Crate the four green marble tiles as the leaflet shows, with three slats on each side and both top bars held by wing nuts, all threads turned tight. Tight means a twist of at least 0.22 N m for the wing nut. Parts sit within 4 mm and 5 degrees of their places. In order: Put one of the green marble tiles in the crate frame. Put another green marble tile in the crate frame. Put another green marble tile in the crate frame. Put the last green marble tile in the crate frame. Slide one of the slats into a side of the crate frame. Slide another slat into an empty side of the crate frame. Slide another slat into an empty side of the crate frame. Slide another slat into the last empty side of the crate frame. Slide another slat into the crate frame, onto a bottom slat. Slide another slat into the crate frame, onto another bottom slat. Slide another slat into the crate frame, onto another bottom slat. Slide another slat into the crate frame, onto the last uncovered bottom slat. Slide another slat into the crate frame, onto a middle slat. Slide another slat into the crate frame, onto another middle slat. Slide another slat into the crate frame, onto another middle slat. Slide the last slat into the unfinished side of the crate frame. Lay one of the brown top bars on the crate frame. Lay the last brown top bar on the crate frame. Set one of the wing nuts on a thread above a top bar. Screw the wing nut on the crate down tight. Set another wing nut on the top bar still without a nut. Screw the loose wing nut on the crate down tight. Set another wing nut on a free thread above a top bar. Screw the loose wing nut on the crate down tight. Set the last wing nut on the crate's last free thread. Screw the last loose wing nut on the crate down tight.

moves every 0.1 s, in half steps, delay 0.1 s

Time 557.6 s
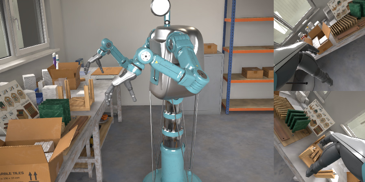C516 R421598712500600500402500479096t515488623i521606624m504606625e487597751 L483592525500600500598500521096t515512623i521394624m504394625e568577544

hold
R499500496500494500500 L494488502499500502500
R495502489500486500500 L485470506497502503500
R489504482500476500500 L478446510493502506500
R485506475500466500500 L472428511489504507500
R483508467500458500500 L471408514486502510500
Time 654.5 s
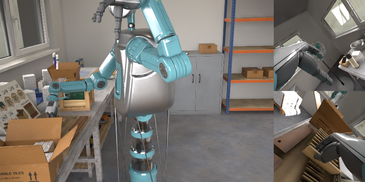C516 R376647599500600493491493401004t515537624i524555625m507557625e435602665 L481511454468586460541551575096t515512623i521394624m504394625e534546472

R516446568510528499500
R522442593504534501500
R524438609501538502500
R526436615499542502500
R526434617499542502500
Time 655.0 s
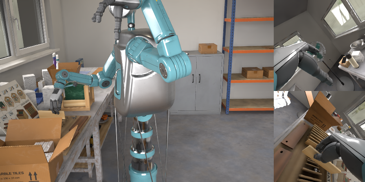C516 R381632621497600499464498407004t515537624i524555625m507557625e446604685 L481511454468586460542551575096t515512623i521394624m504394625e534546472

R528434617499542502500e559494576
R526434615499542502500e558490565
R526434615501544504500e557484562
R526432617501544504500e554478558
R526434617501542502500e552480550
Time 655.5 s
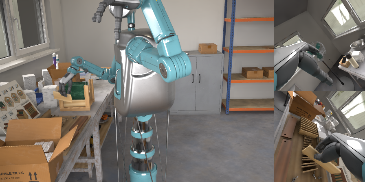C516 R388614651493600500431495428004t515537624i524555625m507557625e462601703 L481510454468586460541551575096t515512623i521394624m504394625e534546472

R527438619501542502500e550482541
R526448623501542504500e554488532
R527460627501542504500t503514496e557492520
R530476631502544501500e558498510
R530488633502544501500
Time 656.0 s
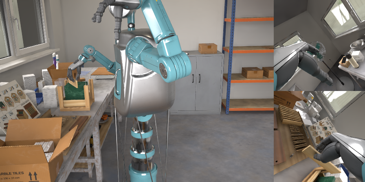C516 R395601682490600503409492458004t515537624i524555625m507557625e476598710 L481510454468586460541551575096t515512623i521394624m504394625e534546472

R530498633502542501500
R527502629503542503500
R524504618503538503500
R522508600502532501500
R516522570502518499500
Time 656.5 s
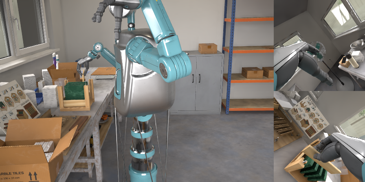C516 R402600714490599508401490493004t515537625i524556625m507557625e487599709 L481511454468586460541551575096t515512623i521394624m504394625e534546472

R509530543502508499500
R505524519
R502510506
hold
hold
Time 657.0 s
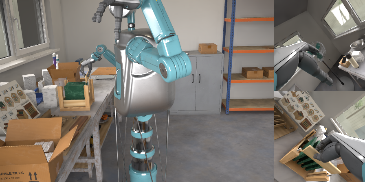C516 R404605722491599509400491499004t515537625i524556625m507557625e489599707 L481511454468586460541551575096t515512623i521394624m504394625e534546472

hold
hold
hold
R499498498
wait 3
R499502498501504496500
R499504498502508491500
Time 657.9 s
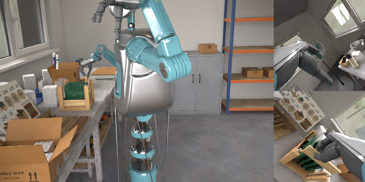C516 R404605722492599509400492499004t515537625i524556625m507557625e489599708 L481511454468586460541551575096t515512623i521394624m504394625e534546472

R498512499502508493500
R500520500
R502520499
R500516500
R499512498
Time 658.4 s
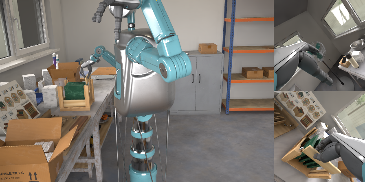C516 R404608722495599511400495503004t515537625i524556625m507557625e489600707 L481511454468586460541551575096t515512623i521394624m504394625e534546472

R499510498
R499508496
R501508498
R502508499498500501500
R500510500
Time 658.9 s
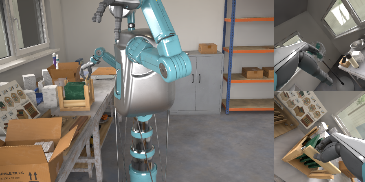C516 R404611721495599510400495503004t515537625i524556625m507557625e490601706 L481511454468586460541551575096t515512623i521394624m504394625e534546472

R499518502496500499500
R501522502494500500500
R501516502
hold
hold
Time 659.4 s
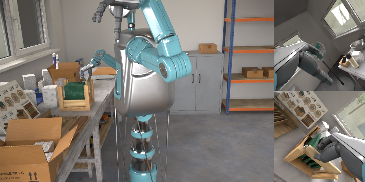C516 R404615722495600507400495503004t515537625i524556625m507557625e491602704 L481511454468586460541551575096t515512623i521394624m504394625e534546472

hold
R500504500500498508500
R502510499498498517500
R504516499496496526500
R503520497496496532500
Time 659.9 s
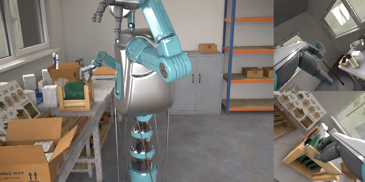C516 R404616722485599506401484502004t515537625i524556625m507557625e495604699 L481511454468586460541551575096t515512623i521394624m504394625e534546472

R505524497496496538500
R507528496495494543500
R507540496495494543500e553504451
R505554497495496536500e552494470
R503572497495498522500e539488490
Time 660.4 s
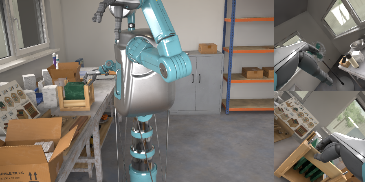C516 R405624721452588501412452499005t515537624i525557626m507558625e508607686 L481511454468586460541551575096t515512623i521394624m504394625e534546472

R499582496e522486507
R497584497e513484519
R497574497e503494512
R497564497e492504500
R497552495e489506499
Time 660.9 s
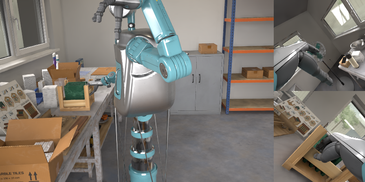C516 R405643722449586500414449500006t515537624i525557626m507558626e511604688 L481511454468586460541551575096t515512623i521394624m504394625e534546472

R497542495t504514495i497490497e492502502
R497532497e495502503
R497518497e496502501
Re498500501
hold
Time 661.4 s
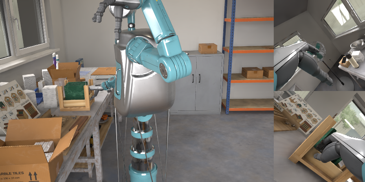C516 R405649722449586500414449500005t515538624i524558626m507558626e510605689 L481511454468586460541551575096t515512623i521394624m504394625e534546472

hold
R497506495
Rt502507498i499495498m500496498
R499506496t500499500i500499500m500499500
R501494496i500501500m500501500
R501476496t500498500i500501500m500501500
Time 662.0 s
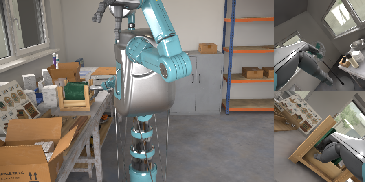C516 R405649721449586500414449500009t515536624i524559627m507560626e510604689 L481511454468586460541551575096t515512623i521394624m504394625e534546472

R499448498t500498500i500502500m500502500
R500424500t500498500i500503500m500503500
R498410499500498492500t500497500i500504499m500502499e520468538
R495406497500498475500i500502499e503466551
R487408499500500461500i500500499e475466571
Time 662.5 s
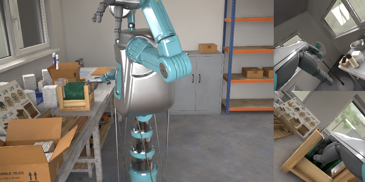C516 R406630721456590499410456498014t515533624i524562625m507562625e514597697 L481510454468586460541551575096t515512623i521394624m504394625e534546472

R478414502500502451500
R463428501501502448500
R451442500501500450500
R447454501500502461500
R448460499500502477500
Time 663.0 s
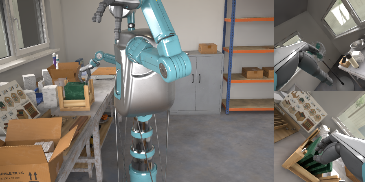C516 R397613721496600500400496499015t515532624i524562625m507562625e493585721 L481510454468586460541551575096t515512623i521394624m504394625e534546472

R461470500500500492500
R481484499
hold
hold
hold
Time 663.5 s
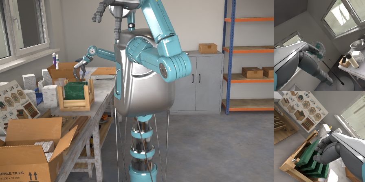C516 R393609721500600500400500499015t515532624i524562625m507562625e486581724 L481511454468586460541551575096t515512623i521394624m504394625e534546472

hold
hold
R497500480495496497500t500498500i500501500
R495498456491492496500
R491496434486488495500
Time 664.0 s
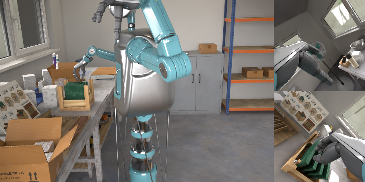C516 R392609717501600497400501496017t515531624i524563625m507562625e484581725 L481510454468586460541551575096t515512623i521394624m504394625e534546472

R487496419483482496500
R484496399480476495500
R482494385478470495500
R482494376479464497500
R483494372479462499500
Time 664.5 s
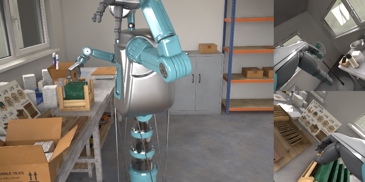C516 R388608689508598481404503473017t515530624i524563625m507562625e474579726 L481511454468586460541551575096t515512623i521394624m504394625e534546472

R483494370482458501500
R480494369482456503500
R480494369486454504500
R480494369489452507500e414532448
R482492368492450510500e413546430
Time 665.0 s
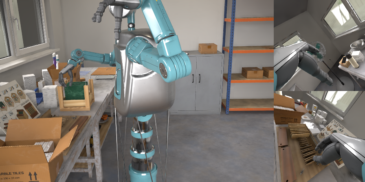C516 R384607656516595474422496438017t515530624i524563625m507562625e454580720 L481510454468586460541551575096t515512623i521394624m504394625e534546472

R481492364495450512500
R481492364502450514500
R484492366504450515500
R486492365507450519500
R486492367511450520500
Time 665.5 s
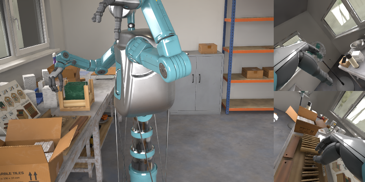C516 R380605621514598483458490410017t515530624i524563625m507562625e431586695 L481511454468586460541551575096t515512623i521394624m504394625e534546472

R486492375514454521500
R489492387515460519500
R492494407515468517500
R494496429512476513500
R496498460506486509500
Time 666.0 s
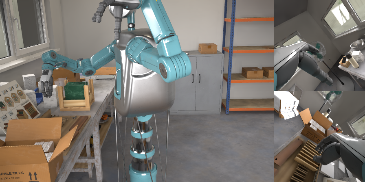C516 R377603595502600499492499400017t515530624i524563625m507562625e416581671 L481511454468586460541551575096t515512623i521394624m504394625e534546472

hold
hold
hold
hold
Re508514490
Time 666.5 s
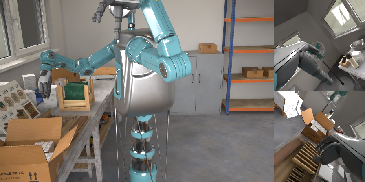C516 R376603593500600500494500400017t515530624i524563625m507562625e416580669 L481511454468586460541551575096t515512623i521394624m504394625e534546472

Re517530469
Re525540452
Re527540445
Re528536441
Re527530437
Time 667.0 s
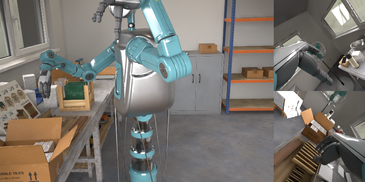C516 R376603593500600500494500400017t515530624i524563625m507562625e421589657 L481511454468586460541551575096t515512623i521394624m504394625e534546472

Re528524435
Re528516435
Re520510451
hold
hold
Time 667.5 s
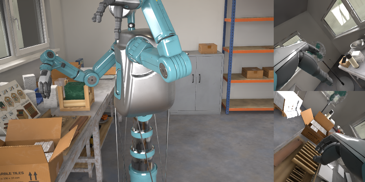C516 R376603593500600500494500400017t515530624i524563625m507562625e427593644 L481511454468586460541551575096t515512623i521394624m504394625e534546472

hold
R500500500
hold
R500510500498500501500
R500530500494500502500e509514520
R499556502490500501500e515524542
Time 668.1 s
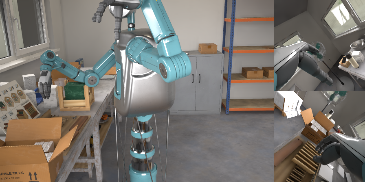C516 R376606593500600498494498400017t515530624i524563625m507562625e428594646 L481511454468586460541551575096t515512623i521394624m504394625e534546472

R499580504485500500500e520530561
R499600504482500501500e525530572
R499618504478500502500e526526576
R501622504476500502500e523520566
R499614504478500502500e524518537
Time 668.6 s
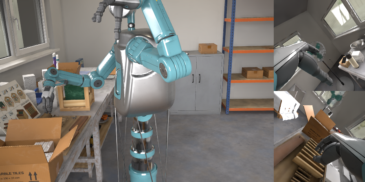C516 R376632593499598482494482402017t515530624i524563625m507562625e433601663 L481511454468586460542551575096t515512623i521394624m504394625e534546472

R499596502482500503500
R500574500
R500548500
R500522500500500500500
hold
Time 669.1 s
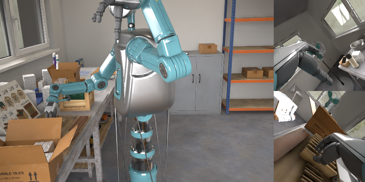C516 R376649593498597474494474404017t515530624i524563625m507562625e436603663 L481511454468586460541551575096t515512623i521394624m504394625e534546472

hold
R499498498
R501498498e496496507
R501508498e494496508
R500520500e495496505
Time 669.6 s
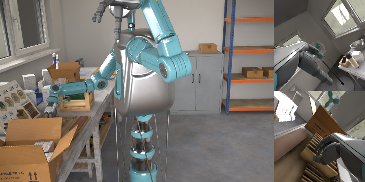C516 R376649593498597474495474404017t515530624i524563625m507562625e436603664 L481511454468586460541551575096t515512623i521394624m504394625e534546472

R500522500
R498518501498500501500
R500514500
R501510502t501503500i500498500m499498500
R501504502t501505500i500496500m499495500
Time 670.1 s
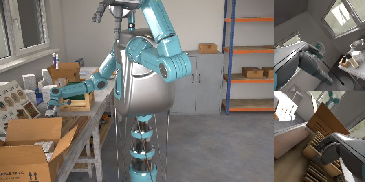C516 R376653593498596474495473404016t515531624i524562625m507562625e436602663 L481511454468586460541551575096t515512623i521394624m504394625e534546472

Ri500496500
Rt500504500i500495500m500495500
Rt500504500i500495500m500495500
Rt500499500i500495500m501500500
Rt500501500i500499500m500499500
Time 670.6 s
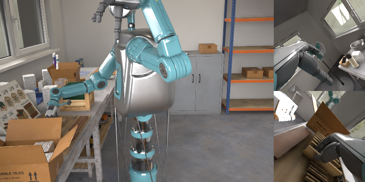C516 R376653593498596474495473404007t515534625i524556626m506556626e436603663 L481511454468586460541551575096t515512623i521394624m504394625e534546472

Rt500507498i499498499m500497499
Rt501513496i499497498m499495497
Rt501515495i498495498m499494497
Rt501513496i499494498
R499494498504500499500m500493497
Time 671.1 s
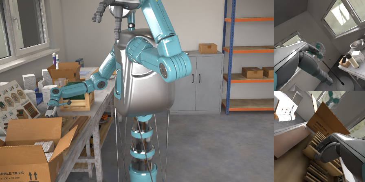C516 R376654593498596474495474404005t515537624i524556625m506556625e436603663 L481511454468586460541551575096t515512623i521394624m504394625e534546472

R499488498510500499500
R499480496523500500500
R501474496532502498500
R500462500526506497500
R503450510516512500500
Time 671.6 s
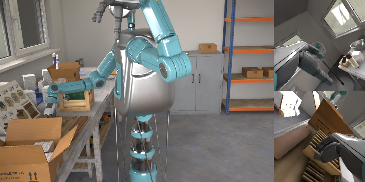C516 R376648593500600492493492401005t515536624i524556625m507556625e432600663 L481511454468586460541551575096t515512623i521394624m504394625e534546472

R509446541510520499500
R517448574508528500500
R522446602506536500500
R526440615501540502500
R527436621499542502500
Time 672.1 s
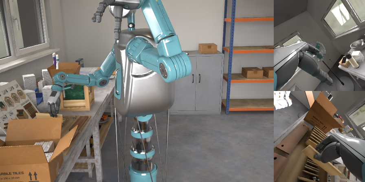C516 R380633613497600499466498406005t515536624i524556625m507556625e440601682 L481511454468586460542551575096t515512623i521394624m504394625e534546472

R527436621499542502500
R525434622499542502500e561484590
R526434623499542502500e563478583
R526436623501542502500e564472578
R527436621501542502500e564466572
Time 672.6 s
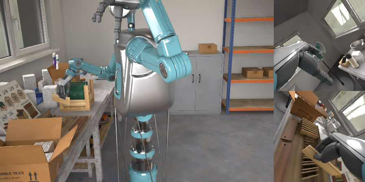C516 R387617645494600499434495425005t515536624i524556625m507556625e456597706 L481511454468586460541551575096t515512623i521394624m504394625e534546472

R527436621501542504500e566466563
R526438623501542504500e569472550
R527446627501542502500e571482533
R528458631501542502500e572494516
R529474635502544501500
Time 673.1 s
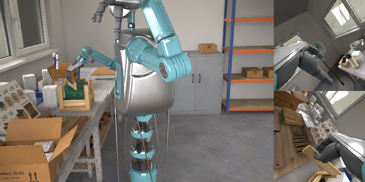C516 R394602677491600502411493455005t515536624i524556625m507556625e475591717 L481511454468586460541551575096t515512623i521394624m504394625e534546472

R529486637503544503500
R529496637503544503500
R529502635502542501500
R526504623502538501500
R521508606502532501500
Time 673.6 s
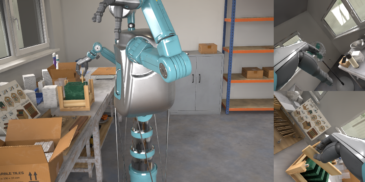C516 R402600711490599507401491490005t515536624i524556625m507556625e490593714 L481511454468586460541551575096t515512623i521394624m504394625e534546472

R516522576502520501500
R510532547502508499500
R506524521
hold
hold
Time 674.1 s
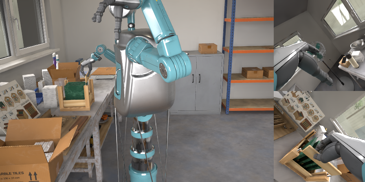C516 R404605722490599509400491498005t515536624i524556625m507556625e494595712 L481511454468586460541551575096t515512623i521394624m504394625e534546472

hold
R501510498499502498500
R501520496499502496500
R499522498
R499516498
R499512498
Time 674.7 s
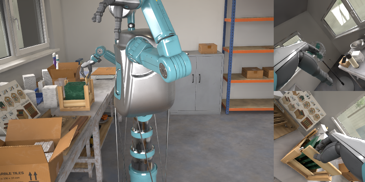C516 R404608722492599508400492499005t515536624i524556625m507556625e494595711 L481511454468586460541551575096t515512623i521394624m504394625e534546472

R501510498
R501508498t502513496i498494498
R499506498
R499508498498500501500
R500512500496500501500
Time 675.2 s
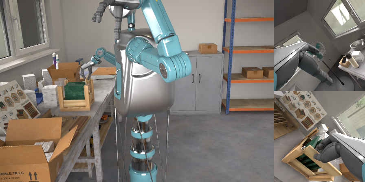C516 R404611721492599508400492499004t515536624i524556625m507556625e495596710 L481511454468586460541551575096t515512623i521394624m504394625e534546472

R501518502496500501500
R501522502496500499500
R501516502496500499500
hold
hold
